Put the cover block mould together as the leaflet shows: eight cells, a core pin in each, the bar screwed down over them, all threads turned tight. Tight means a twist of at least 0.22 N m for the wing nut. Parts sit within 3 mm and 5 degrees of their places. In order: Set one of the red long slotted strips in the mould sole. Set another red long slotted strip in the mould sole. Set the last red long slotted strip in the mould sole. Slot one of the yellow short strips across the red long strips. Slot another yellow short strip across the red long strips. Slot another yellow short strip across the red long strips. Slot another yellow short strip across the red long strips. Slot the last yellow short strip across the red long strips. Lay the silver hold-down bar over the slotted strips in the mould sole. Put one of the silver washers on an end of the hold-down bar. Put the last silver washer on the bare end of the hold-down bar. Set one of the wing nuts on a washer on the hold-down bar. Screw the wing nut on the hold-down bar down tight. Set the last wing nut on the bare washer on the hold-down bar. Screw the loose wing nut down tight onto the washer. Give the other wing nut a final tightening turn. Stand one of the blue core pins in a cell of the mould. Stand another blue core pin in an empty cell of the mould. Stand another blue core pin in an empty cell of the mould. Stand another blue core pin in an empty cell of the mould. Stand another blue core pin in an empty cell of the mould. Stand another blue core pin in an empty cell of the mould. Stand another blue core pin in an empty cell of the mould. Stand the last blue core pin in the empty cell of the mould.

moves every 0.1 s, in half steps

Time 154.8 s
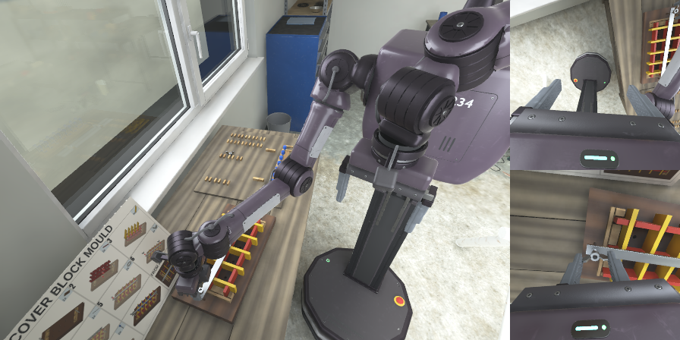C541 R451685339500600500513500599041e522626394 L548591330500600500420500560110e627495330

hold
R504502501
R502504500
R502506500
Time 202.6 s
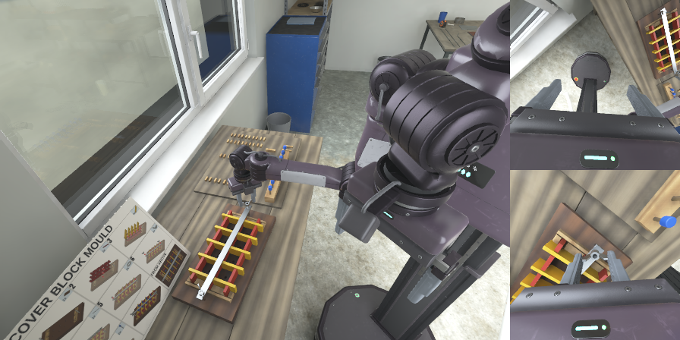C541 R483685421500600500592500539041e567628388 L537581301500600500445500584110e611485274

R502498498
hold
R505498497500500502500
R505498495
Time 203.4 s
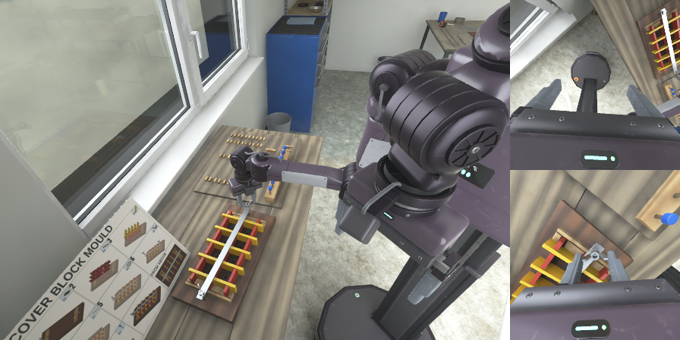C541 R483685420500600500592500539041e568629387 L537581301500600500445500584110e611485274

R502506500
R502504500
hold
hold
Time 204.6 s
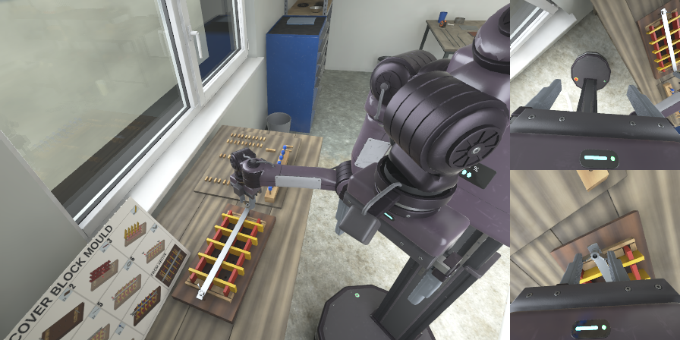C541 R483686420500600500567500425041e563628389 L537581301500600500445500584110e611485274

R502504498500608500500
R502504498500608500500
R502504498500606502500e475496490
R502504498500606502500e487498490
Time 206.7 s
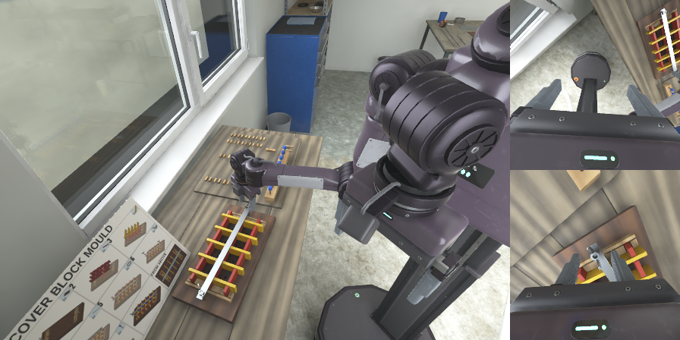C541 R483687420500600500574500432052e565628388 L537581301500600500445500584110e611485274

R504498501500392500500
R502498500500392500500
R502498498500390500500
R502498498500390500500
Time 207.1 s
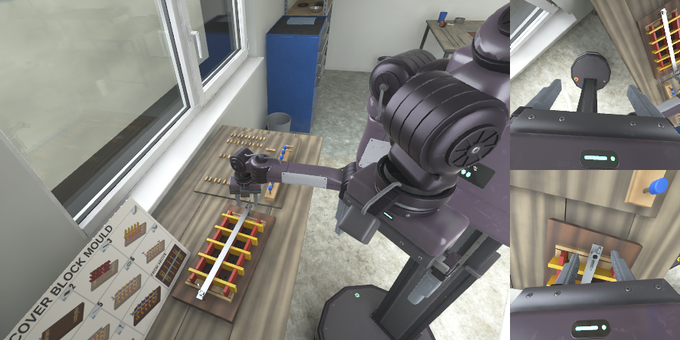C541 R483687420500600500600500510052e568628388 L537581301500600500445500584110e611485274

R502498498500392502500
R502498500500392502500
R502498500500392500500
R502498500500392500500
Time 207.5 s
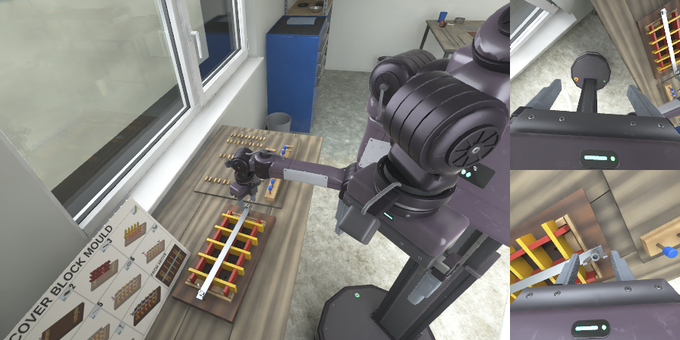C541 R483687420499600500560500580052e568629387 L537581301500600500445500584110e611485274

R502498498500392500500
R502496498500392500500
R502496500500392500500
R502498500500392500500
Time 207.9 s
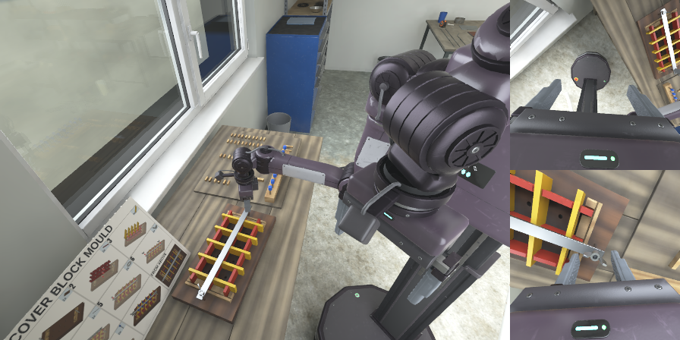C541 R483686420500600500481500598052e566628387 L537581301500600500445500584110e611485274

R504498501500390500500e479498515
R504498499500390500500
R502498498500392500500
R502498498500392502500
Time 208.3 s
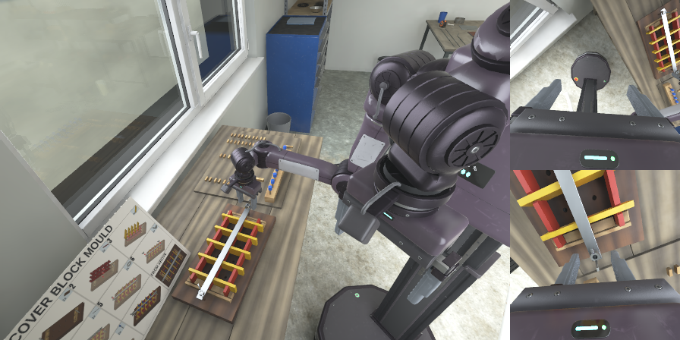C541 R483687420500600500414500551052e562628390 L537581301500600500445500584110e611485274

R502498500500392502500
R504498499500392500500e483496518
R502496500502392500500e491498509
R502498498500392500500e496500501
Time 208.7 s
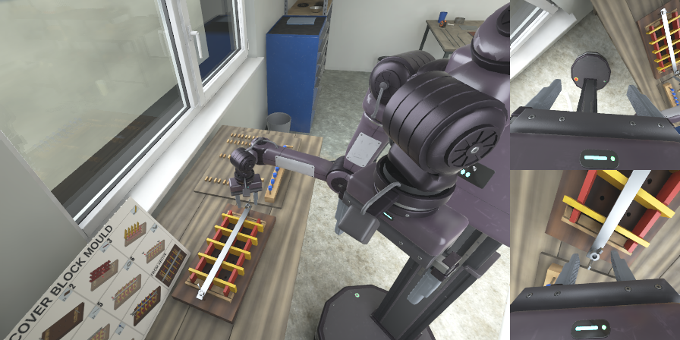C541 R483687420499600500404499471052e560627393 L537581301500600500445500584110e611485274

R504498499500392500500e496500501
R504498499500390500500e497498504
R502496500502398500500e499498504
R502496500500438500500
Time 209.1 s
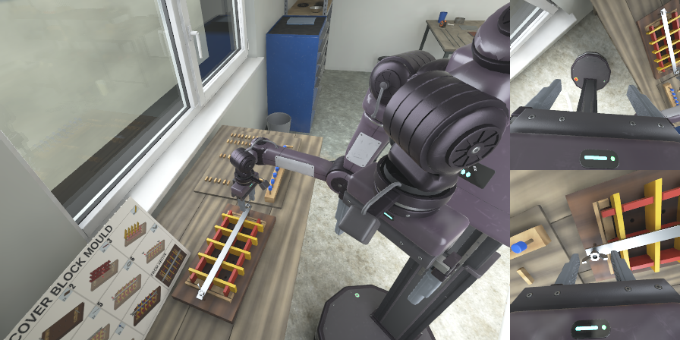C541 R483686420500600500451500413052e559627393 L537581301500600500445500584110e611485274

R502498500500478500500
hold
R502498498500500502460
R502496498500500502460
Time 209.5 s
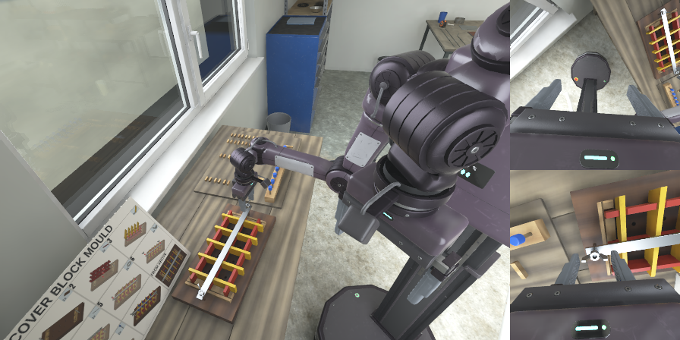C541 R483687420499600500455499411052e559627393 L537581301500600500445500584110e611485274

R504496501500500500460
hold
R502498498500500500460
R502498498500500500490
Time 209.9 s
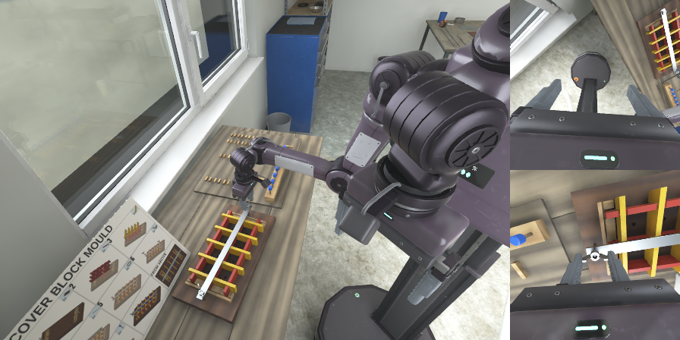C541 R483686420499600500455500411041e559627393 L537581301500600500445500584110e611485274

R502498498500508500490
R502498498500546500490
R502498498500584500500
R502498500500600500500
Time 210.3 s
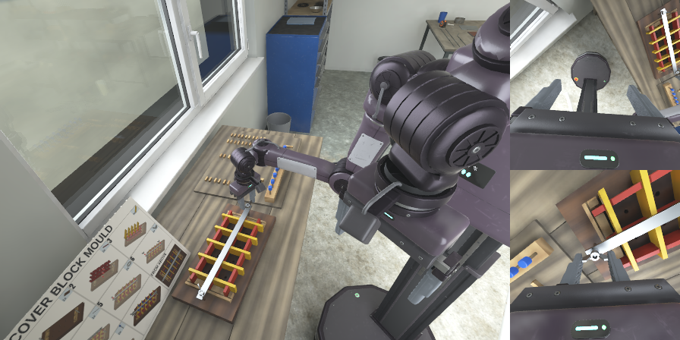C541 R483686420499600500422500438041e561627392 L538581301500600500445500584110e611485274

R502498500500604500500
R502498498500606500500
R502498498498604500500
R502498498498604500500
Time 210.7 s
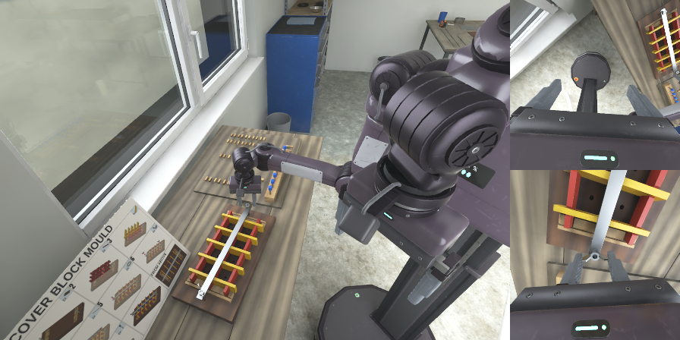C541 R483686420500600500401500513041e565628389 L537581301500600500445500584110e611485274

R502498498500604500500
R502498498500604500500
R502498498500604500500
R502498498500604502500
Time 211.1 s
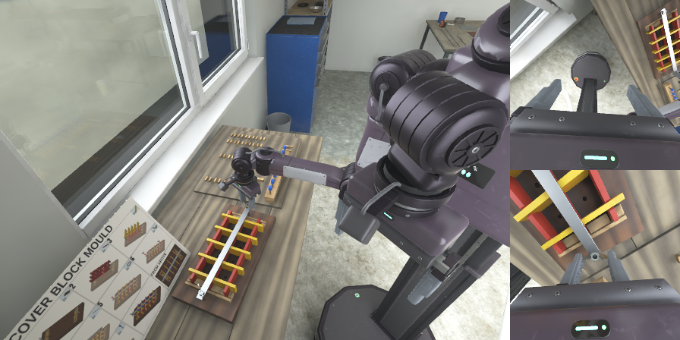C541 R483686420500600500440500580041e567629387 L537581301500600500445500584110e611485274

R502498498498604502500
R502498498498604500500
R502498498500602500500
R502498498500602500500
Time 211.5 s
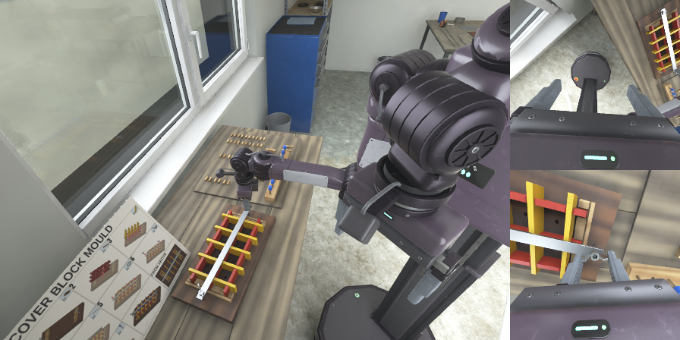C541 R483687420500600500516500599041e568629387 L537581301500600500445500584110e611485274

R502498498498604500500
R502498498498604502500
R502498498500604502500
R502498498498604500500
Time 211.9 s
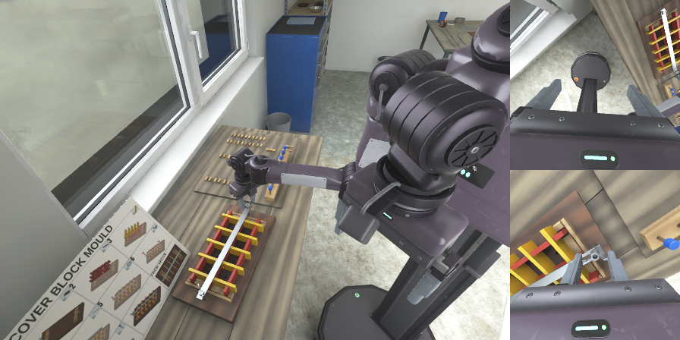C541 R483687420500600500582500558041e567629388 L537581301500600500445500584110e611485274

R502498498498604502500
R502498498500602502500
R502498498500602502500
R502498498500604502500
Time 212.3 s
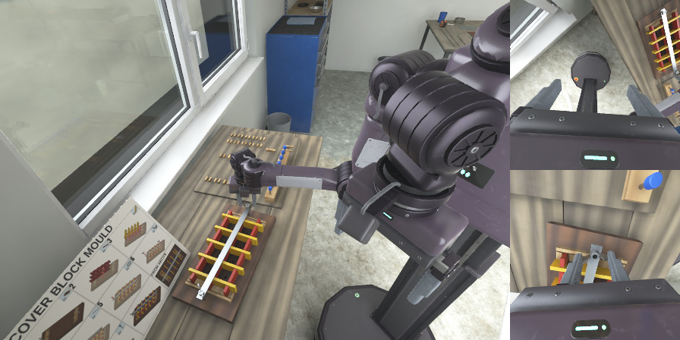C541 R483687420500600500598500482041e564628389 L537581301500600500445500584110e611485274

R502498498500604502500
R502498498500604502500
R502498498500604502500
R502498498500604502500e477496492
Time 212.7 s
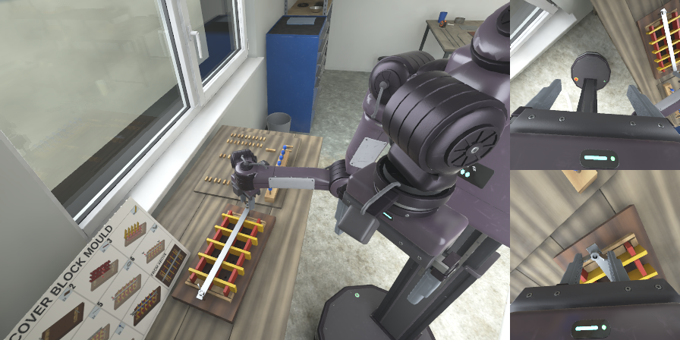C541 R483687420500600500555500417041e559627389 L537581301500600500445500584110e611485274

R502498498500604502500e487498492
R502498498500604502500e495500493
R502498498500602502500e499500494
R502498498500602500500e497498495
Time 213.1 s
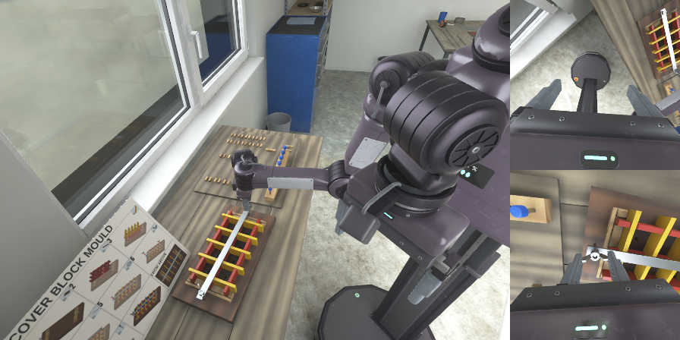C541 R483687420500600500480500402041e558627389 L537581301500600500445500584110e611485274

R502498498500596500500e495498495
R502498498500560500500
R502498498500522500500
hold
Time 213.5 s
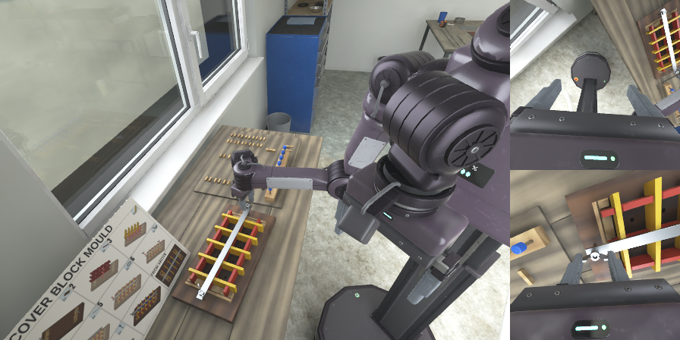C541 R483687420500600500445500417041e557627388 L537581301500600500445500584110e611485274

hold
R502498498500498500511
hold
hold
hold
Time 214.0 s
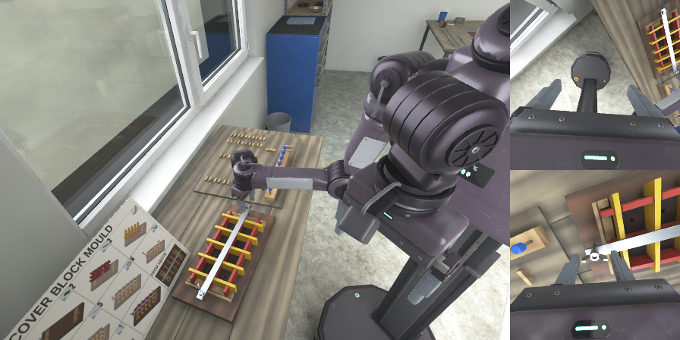C541 R483687420500600500445500416052e557627388 L537581301500600500445500584110e611485274

R502498500
hold
R504498501500476502500
R504498501500434500500
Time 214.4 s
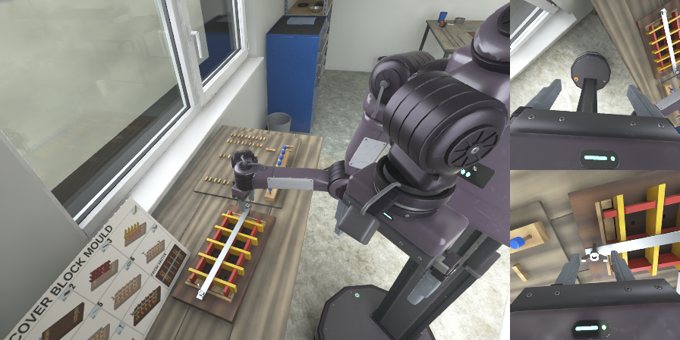C541 R483687420499600500458500409052e558627388 L537581301500600500445500584110e611485274

R502498500500408500500
R502498500500398500500
R502498498500398502500
R504498499500398502500
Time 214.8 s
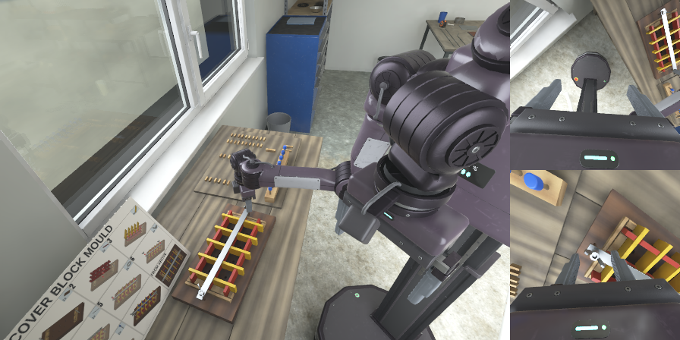C541 R483687420500600500534500406052e562628388 L537581301500600500445500584110e611485274

R504496501502398500500
R502498498502400500500
R502498498500400500500
R502498500498398502500
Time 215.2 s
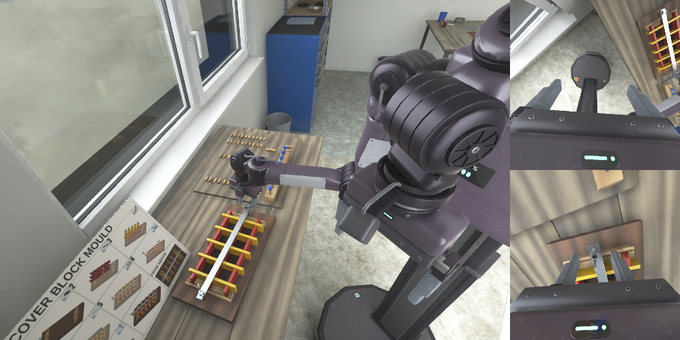C541 R483687420500600500590500457052e566628388 L537581301500600500445500584110e611485274

R502498500500398502500
R502498498500398500500
R502498500500398500500
R502498500500398500500
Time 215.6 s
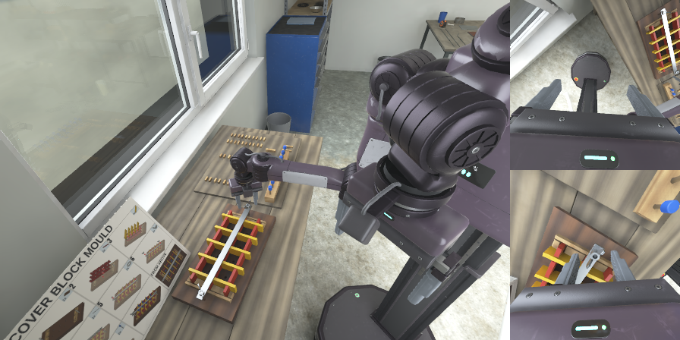C541 R483687420500600500594500534052e568628387 L537581301500600500445500584110e611485274

R502498498500398500500
R504498501500398502500
R504498501500400502500
R502496498502400500500
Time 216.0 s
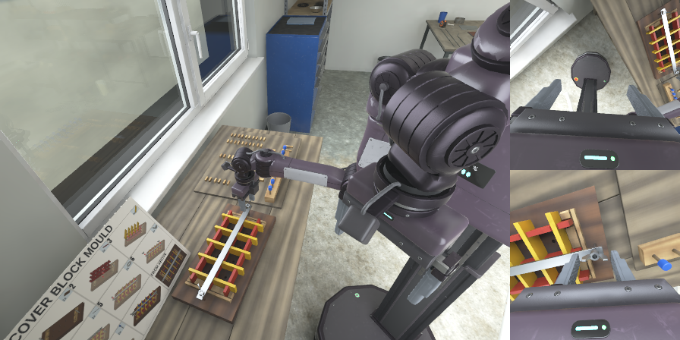C541 R483687420499600500543501590052e568628387 L537581301500600500445500584110e611485274

R500496498502398500500
R502498500500398500500
R502498500500398500500
R502498500500398500500e478498513
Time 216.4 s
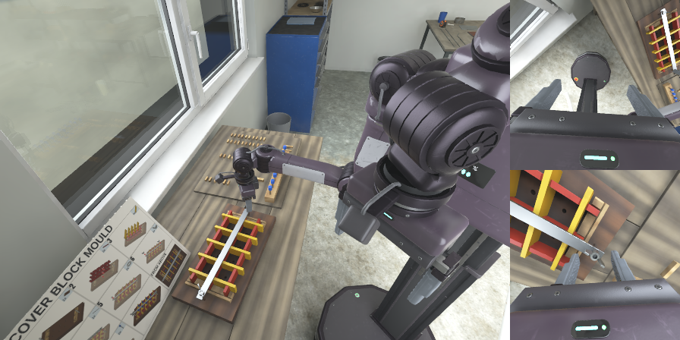C541 R483687420499600500466500594052e566628388 L537581301500600500445500584110e611485274

R502498498500398500500
R504498501500398500500
R504498499500398500500
R502498498500398500500
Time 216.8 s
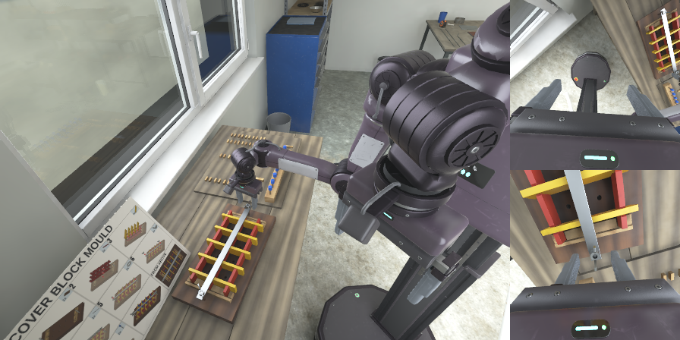C541 R483687420499600500410499543052e562628391 L537581301500600500445500584110e611485274

R502498498500398500500
R502498500500398500500e488496514
R502498500500398500500e495500503
R504496499500400500500e498500500
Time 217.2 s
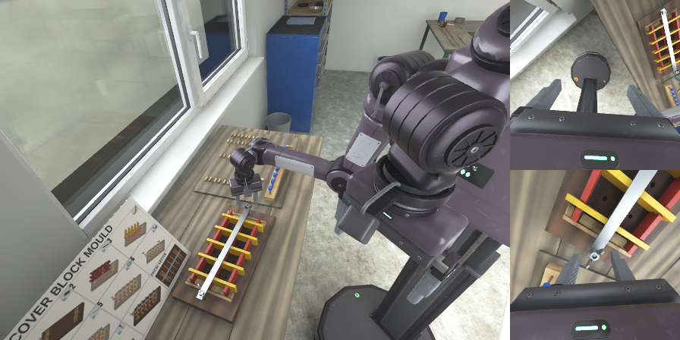C541 R483687420500600500406500466052e560627393 L537581301500600500445500584110e611485274

R504496499500398500500e498500502
R502498498500398500500e499500504
R502498500500420502500
R502498500500462502500e500500502
